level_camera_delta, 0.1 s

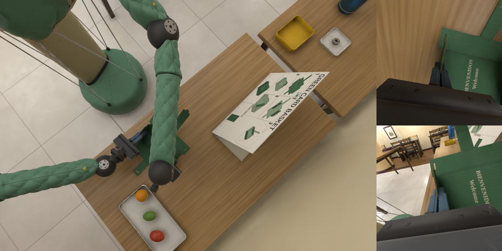R -197 917 112, 66 31 69, 73 0 -69, 1. L -69 927 -28, 10 99 10, -72 1 69, 1. Camera 1759, 0 99 16, 100 0 0

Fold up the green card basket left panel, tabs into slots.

R502505504493501507499 L503502504494500506499
